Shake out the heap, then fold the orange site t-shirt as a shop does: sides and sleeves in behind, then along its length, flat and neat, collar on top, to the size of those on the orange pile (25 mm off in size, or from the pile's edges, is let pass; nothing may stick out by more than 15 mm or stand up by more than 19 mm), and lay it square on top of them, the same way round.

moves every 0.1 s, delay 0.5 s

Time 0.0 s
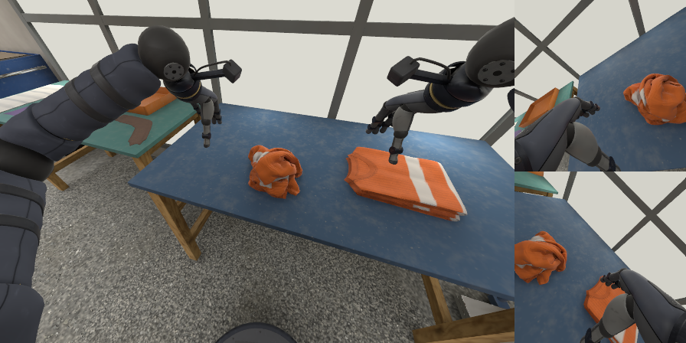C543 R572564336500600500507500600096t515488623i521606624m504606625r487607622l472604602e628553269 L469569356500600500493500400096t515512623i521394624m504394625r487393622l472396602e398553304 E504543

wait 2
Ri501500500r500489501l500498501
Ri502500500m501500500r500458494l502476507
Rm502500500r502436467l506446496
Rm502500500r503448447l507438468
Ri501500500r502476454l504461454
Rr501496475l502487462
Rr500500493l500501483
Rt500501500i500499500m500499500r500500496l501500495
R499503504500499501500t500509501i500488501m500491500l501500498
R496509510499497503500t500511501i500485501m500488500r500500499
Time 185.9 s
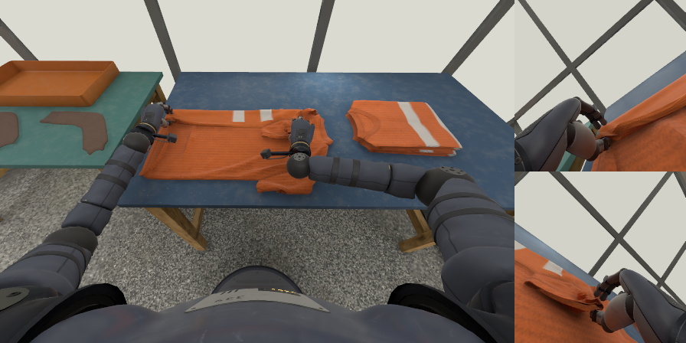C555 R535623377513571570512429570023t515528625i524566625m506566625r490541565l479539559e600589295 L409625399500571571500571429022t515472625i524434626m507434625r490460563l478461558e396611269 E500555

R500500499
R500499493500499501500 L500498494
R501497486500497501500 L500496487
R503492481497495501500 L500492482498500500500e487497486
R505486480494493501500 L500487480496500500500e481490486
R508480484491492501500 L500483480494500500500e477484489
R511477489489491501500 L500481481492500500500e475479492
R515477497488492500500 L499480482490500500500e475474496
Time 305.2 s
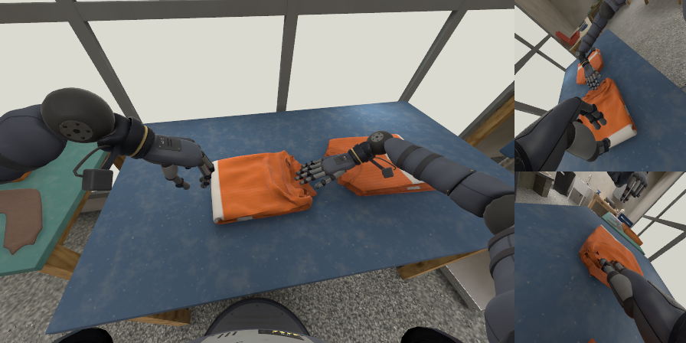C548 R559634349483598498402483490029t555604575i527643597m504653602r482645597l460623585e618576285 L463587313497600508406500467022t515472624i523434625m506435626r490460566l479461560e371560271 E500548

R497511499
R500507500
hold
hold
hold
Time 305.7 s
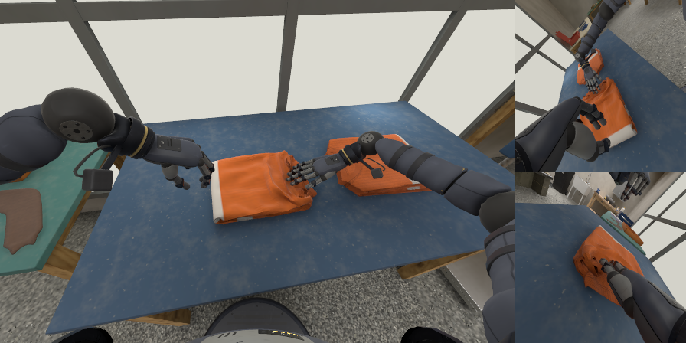C548 R551638348483599498402483490029t555604575i527643597m504653602r482645597l460623585e616578286 L463588313497600508406500467022t515472624i523434625m506435626r490460566l479461560e371560271 E500548

R500501500
R500503500
R500505500
R500506500501500500500
R501505500
R503504499
R506503499
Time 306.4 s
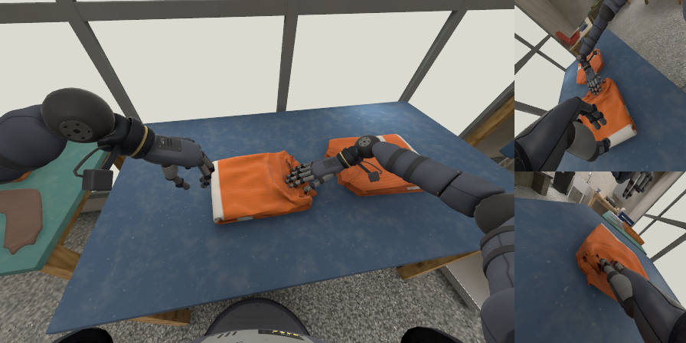C548 R551640348483598498402483490029t555604575i527643597m504653602r482645597l460623585e615580286 L463588313497600508406500467022t515472624i523434625m506435626r490460566l479461560e371560271 E500548

R507501500
R507501501
R507500501m501498502
R507500501m501498502
R507500501
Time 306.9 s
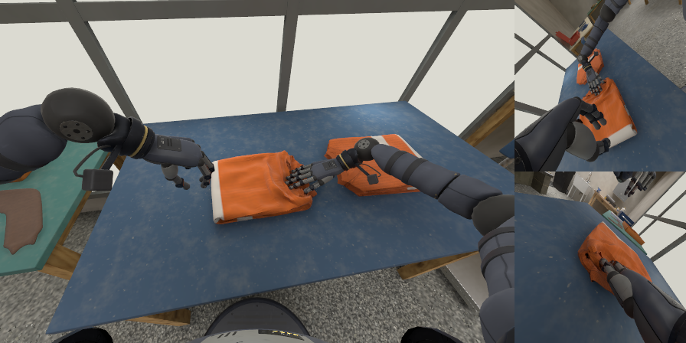C548 R552642348482598499402482490030t555604575i527643597m504655600r483645597l460623585e616581286 L463588313497600508406500467022t515472624i523434625m506435626r490460566l479461560e371560271 E500548

R505500500
R504500500
hold
hold
hold
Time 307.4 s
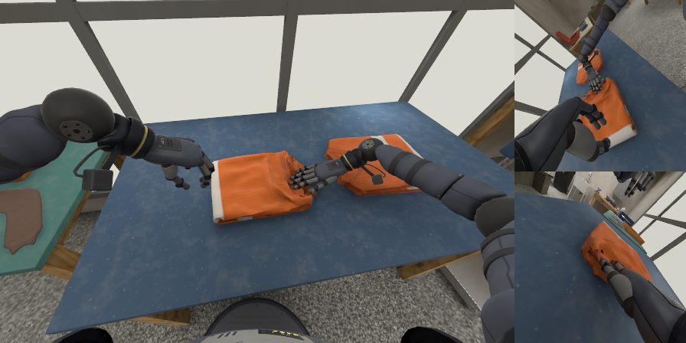C548 R556642349483598499402483490030t555604575i527643597m505653602r483645597l460623585e616580285 L463588313497600508406500467022t515472624i523434625m506435626r490460566l479461560e371560271 E500548

R499493500 L499501509499501500500t500509500i500492500m500491500
R499486500500500499500e503490501 L498503520499502499500t500515500i500485500m500485500
R499477500m499500500 L497506531498503498500i500487500
R497472499500501499500 L495508539498503498500
R493469498500500498500m500501499 L495509542498503498500e510504516
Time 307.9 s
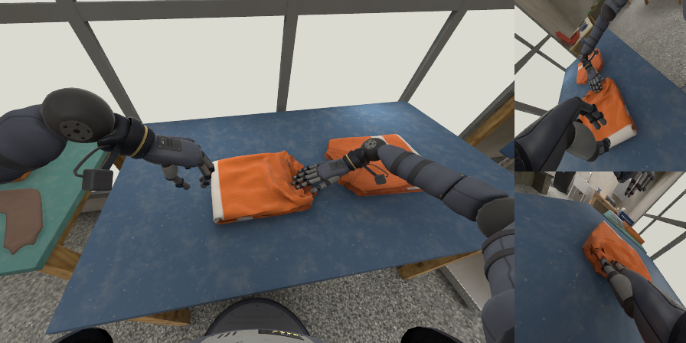C548 R557642349483598499402483490029t555604575i527643597m505653602r483645597l460623585e616580285 L463588313497600508406500467022t515472624i523434625m506435626r490460566l479461560e371560271 E500548

R488469497m500501499 L496508541498504498500
R480470494500499497500e500485504 L497508539498504498500
R472471491500499495500e497483507 L497509537499503498500
R468472489500498495500e494485510 L497510536500503498500
R469473489500498496500e492487512 L497510535500503498500
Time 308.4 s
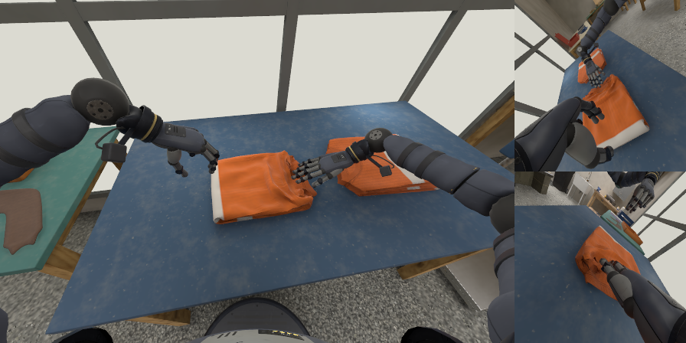C548 R556629348485599499402485490029t555604575i527643597m504653603r483645597l460623585e619574284 L461590329500600504404502471051t515486624i523420625m506420626r490460566l479461560e375562278 E500548

R475477492500499497500 L498508529500502499500
R482484494500499497500 L499506521500502499500
R490491496 L500502511500501500500
hold
hold
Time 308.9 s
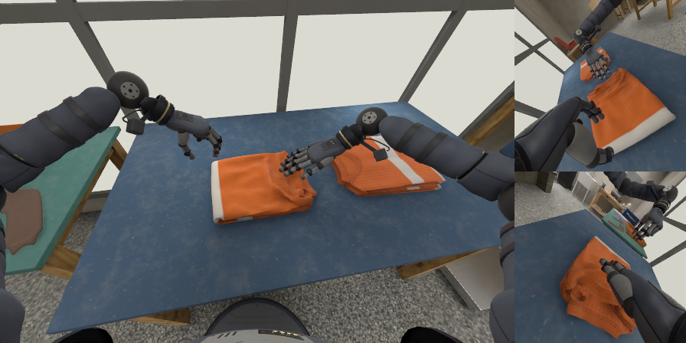C548 R542614344492600499401492487030t555604575i527643597m504653602r483645597l460623585e617567289 L460596350504600501403505478052t515487624i523420625m506420626r490460566l479461560e384565288 E500548

hold
hold
hold
Rt503498500i500499502
Rt519481511i499491510m501494506r500491508l500499501 L500500500
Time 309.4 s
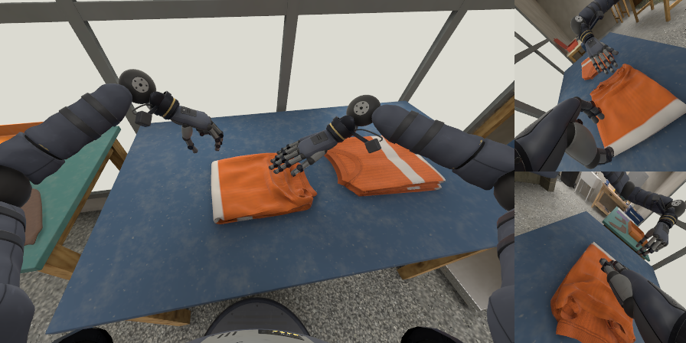C548 R537610342495600499401495487030t555604575i527643597m504653602r483645597l460623585e615565291 L460597355505600501402505479052t515487624i523420625m506420626r490460566l479461560e387566291 E500548

Rt522452530i498479520m501480516r502453523l503478515
Rt501424545i498470523m502464521r505410505l511437514
Rt457409541i498471518m501462517r507409466l517421485
Rt445427523m501475509r506442450l514440460
Rt455460506m500487502l511477461
Rt480480497
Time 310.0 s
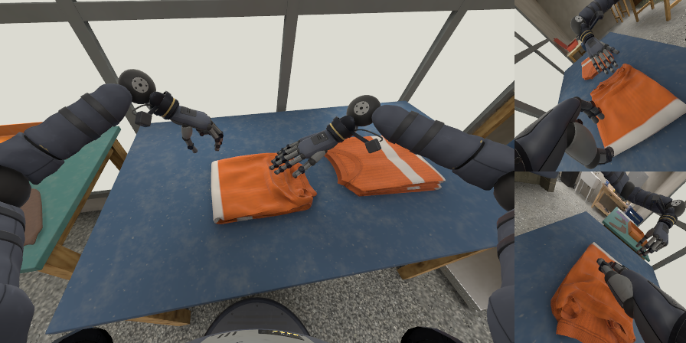C548 R537610342495600499401495487038t572587585i526635606m505646609r483631608l461618590e615565291 L459597356505600501402505479052t515487624i523420625m506420626r490460566l479461560e387566291 E500548

Rt489492498r500500494l502500495
R496500499t494507500i500491501m500491500l501500498 L500501500
R488500496501500499500t496514501i500487501m500487501 L500502501
R477500493i500488500m500487500 L501503503500501499500
R467499490500499498500i500490500m500488500 L501505504
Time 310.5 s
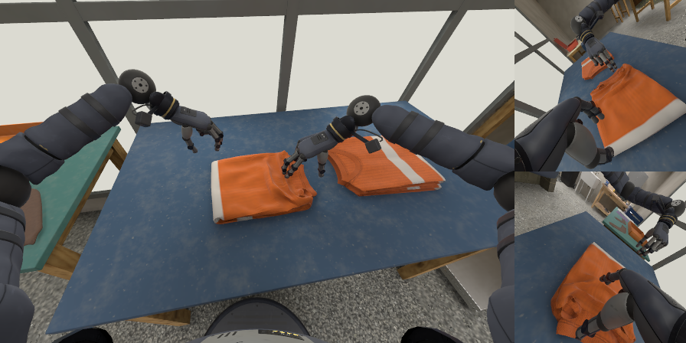C548 R537610342495600499401495487096t521493625i524605624m506607625r490540570l478539562e615565291 L459597355505600501402505479052t515487624i523420625m506420626r490460566l479461560e387566291 E500548

R462500489500499498500t500504500i500489500m500488500e484496515 L501506504500501499500
R460500488501499498500t500500498i500489500m500488500 L501506504
R461499488501499498500t499500498i500496500m500495500 L501505504501501499500
R461499488500499498500t499507499i500497500m500496500 L501506504
R461500488500499498500t500503500i500497500m500498500 L501506504500501499500
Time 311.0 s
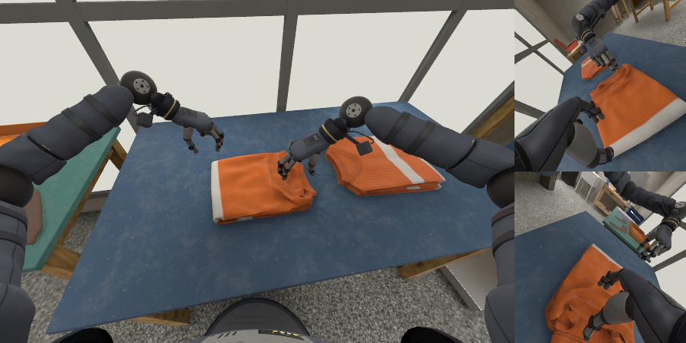C548 R528610339497600500401497486073t515503626i524591625m506592625r490540566l479539560e611565294 L460599357506600501402506480052t515487624i523420625m506420626r490460566l479461560e388567292 E500548

R461500488501499498500t501513499i499491499m500492498r500500498l500500498e473493517 L501506504500501499500
R461500488501500498500t500504500i500499500m500499500r500500499l500500499 L501506504
R461500488501500498500t500511499i500497499m500496499 L501506504501501499500
R461502488500499497500t499499500i501504500m500503501r500500501l500500501 L502509505
R461506489500499497500t500498500 L502514505500500499500
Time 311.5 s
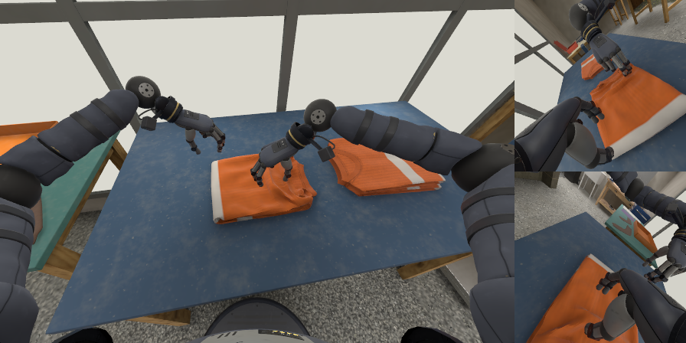C548 R507610333501600500401501484057t515509625i524581626m506581625r490540566l479539560e599563303 L460602359507600501402507482052t515487624i523420625m506420626r490460566l479461560e389569293 E500548

R462510491501500498500e466498511 L502519505500500499500
R462511491501500498500e463496510 L501521505500500499500
R467510491501500498500e465499508 L502520504
R474508494501500498500 L502515503500500499500
R484505497 L501508503
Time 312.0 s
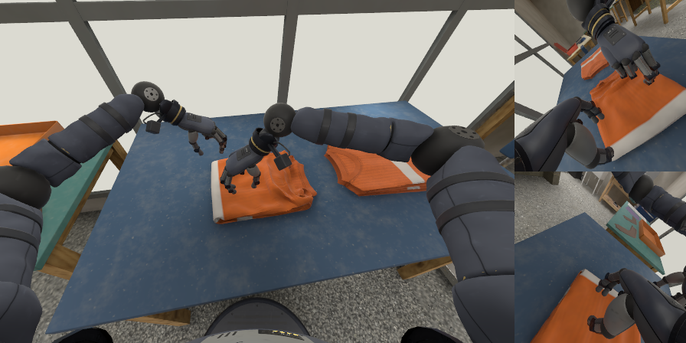C548 R486611326507600501402507483048t515515624i524579625m506579625r490540566l478539559e582561312 L461607361509600502402509483052t515487624i523420625m506420626r490460566l479461560e391571294 E500548

R494502498500500500500 L501503501
hold
hold
hold
R500503500 L499504500
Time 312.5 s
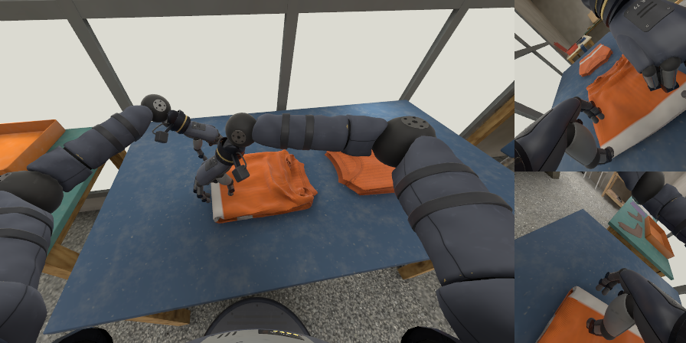C548 R470615323510599502402511483051t515513624i524580625m506580625r490540566l478539559e566559315 L462615364511599501402511483052t515487624i523420625m506420626r490460566l479461560e393575294 E500548

R499508499 L500508499
R499513498 L500513499
R499516498 L499516499
R499518498 L499518498
R499518499 L500518498
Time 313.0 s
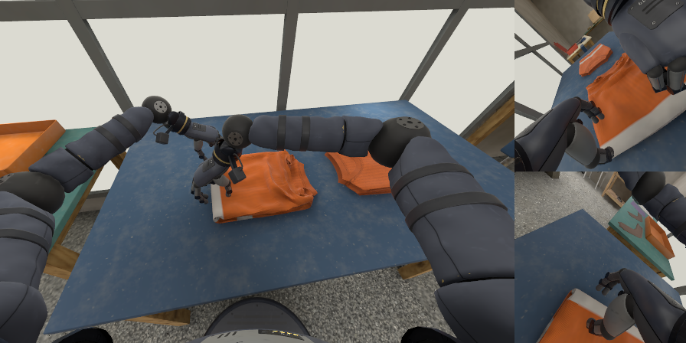C548 R470615323510599502402510483051t515513624i524580625m506580625r490540566l478539559e566560315 L462615364511599502402511483052t515487624i523420625m506420626r490460566l479461560e393576294 E500548

R499517499 L500518499
R500517499 L500517500
R501514500 L501514500
R501510500 L501510500
R501506500
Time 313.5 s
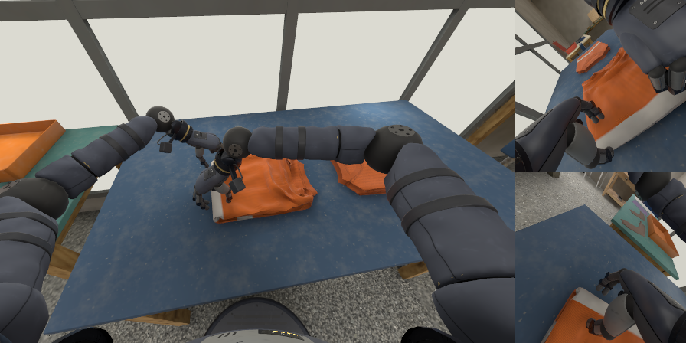C548 R469624322510599502402511483051t515513624i524580625m506580625r490540566l478539559e565564315 L462624363511599502402511483052t515487624i523420625m506420626r490460566l479461560e393580293 E500548

hold
Ri500501500 L500503500500500501500
Rm501501500 Li500499500
hold
hold
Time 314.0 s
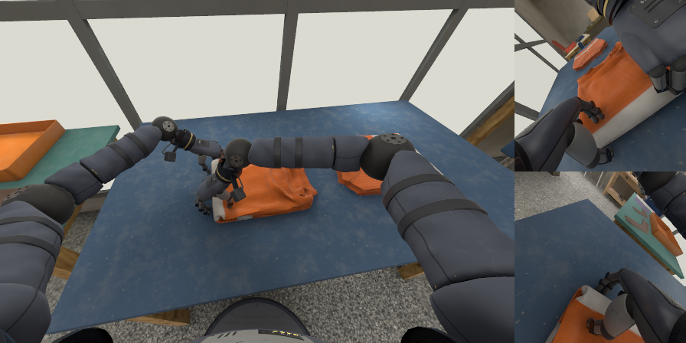C548 R469630322510599502402510483051t515513624i524580625m506580625r490540566l478539559e565568315 L462630363511599502402511483052t515487624i524420625m506420625r490460566l479461560e394582293 E500548

Rm500501500 Lm501499500
Ri499501501
Rt500504500i499497500m500496500 Lt500496500i500504500m500504500
Rt500512500i500488500m500488500 L500503500t500488500i500512500m500511500
R500504501i500488500 L500504500t500488500m500511500
Rt500502500i500499500m499500500 Lt500497500i500501500m500501500
Rt501516497i499496499m499496498r500501498l501500499 Lt501486497i499507498m500507498r500500499l500499498
Rt503529493i499490497m499489496r500500497l501500497 Lt503474492i498514497m499513496r500500497l501500497
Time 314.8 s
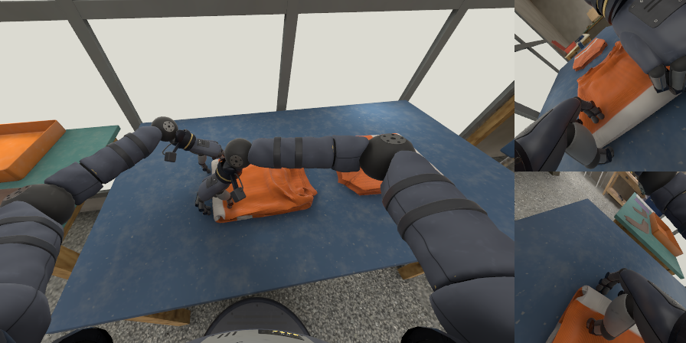C548 R469630322510599502402510483051t515514624i524579625m507580625r490540566l478539559e565568315 L462630363510599502402511483051t515486624i524420625m507420625r490460566l479461560e394582293 E500548

Rt504538488i498483495m500483494 Lt503468489i498518496m499517495
R500503500i499487496m500487496r500500497 Lt503476490i499516496m499514495r500500497l501500497
Rt502519493i499490498m500491498r500500497l501500497 Lt501488496m500509498r500500497
Rt501510497i500494500m500495500 Lt500495499i499508498m500506499l500500497
Rt500506499i500496500m500497501r500500497 Lt500500501i499505500m500503501r500500497l500500498
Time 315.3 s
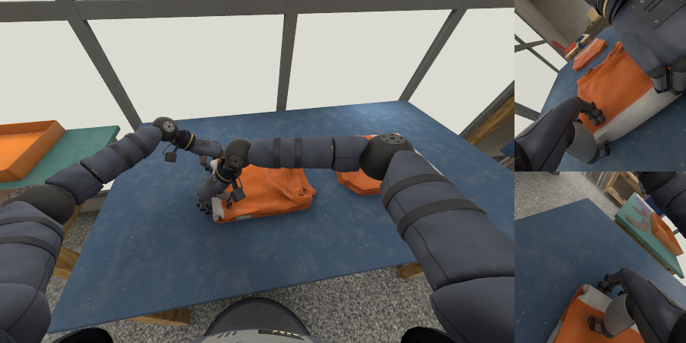C548 R469630322511599503402511483028t515525623i523567624m506568623r490540565l479539558e564568315 L462630363511599502402511483021t516468622i523431624m506431624r490460565l479461558e394583293 E500548

Rt500503500i500497500r500500497l500500498 Lt500502501i500504500l500500498
Rt500500501i500498500m500497501l500500498 Lt499503502i500503500m500501501r500499497l500499498
Rt500499501i500498500m500498500r500501498l500501498 Lt499503502
Rt500497501i500498500m500498500 Lt499504502i500502500m500500501l500499499
Rt499497501i500499500m500499500r499502500l500502500 Lr500499501l500499501
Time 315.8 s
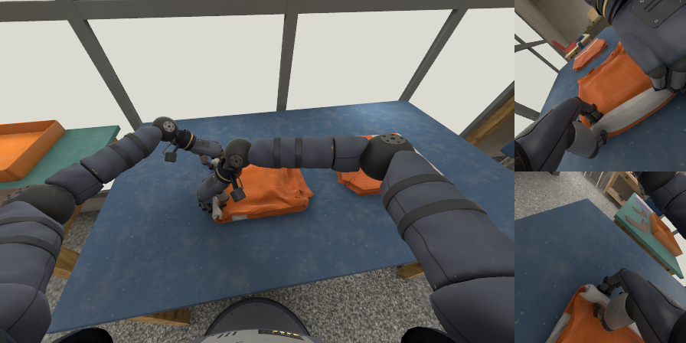C548 R469630322510599502402510483007t516539621i523561624m506561623r490540561l479539554e565568315 L462630363511599502402511483006t516459620i523437624m506438623r490460560l479461554e394583293 E500548

Rt499496502r499501501l500501502 Lt500502501r500499502l500500502
Rt499496502r500501503l500500503 Lt500502500i500501500r500500503l501500503
Rt500495502m500499500r500500503 Lr500501503l501501503
Rr500500503l500499503 Lt500501500m500499501r500501503
Rr500499502 Lr500500503l500501502
Rr500499502 Lr500500502
Rt500500501i500498499m500497499l501499501 Lt500496499i500503500m500501500l500500501
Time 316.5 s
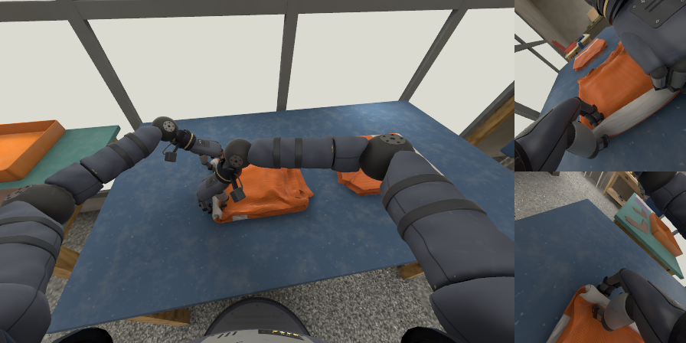C548 R469630322510599502402510483010t515536623i523562625m506562625r490541559l479541554e565568315 L462630363511599503402511483013t515466624i523437625m506439624r490458560l478460554e394582293 E500548

Rt501510497i499492498m500493497l501500500 Lt501485496i499508498m500506498r500500499
Rt502521491i498487496m499487494r500501498l501500498 Lt503475490i498513496m500511496r500500497l500499498
Rt503527487i498484494m499485493r500500497 Lt503471487i498516494m499513494l501499498
Rr500500497l500500498 Li498516494m499513494r500500497l501499498
Rm499487494r500500497l500500498 Lr500500497l501499498
Rt503527487i498486495m499486494l500501498 Lm500513494l500500498
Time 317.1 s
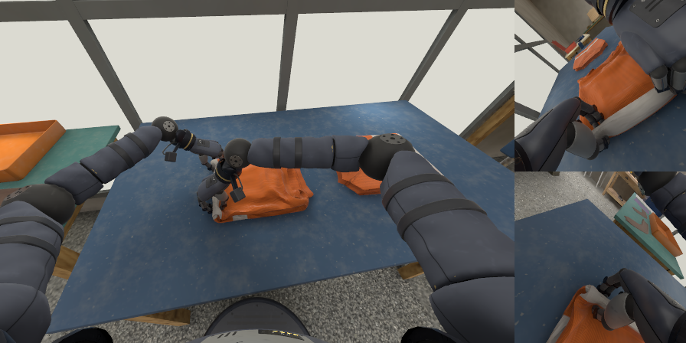C548 R469630322510599502402510483009t516537623i523561625m506560625r490540563l479539557e564568315 L462630363511599503402511483011t515465623i523438625m506440624r490459563l479461557e394582293 E500548

Rr500501497l500501498 Lt504474487i497516494r500499497l500500498
Rl500501498 Ll500500498
Ri497485494m500485493 Lm499514494
R501504500t503528486r499501499l500501499 L498504500r499499499l500499498
R501500501499500499500l500501499 L498500500499500500500
